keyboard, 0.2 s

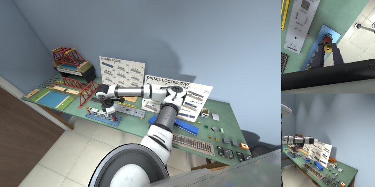R -192 576 338, 1 100 0, 45 0 -90, 21. Base. Camera 674, 0 73 68, 100 0 0

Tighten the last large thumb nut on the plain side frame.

> z15
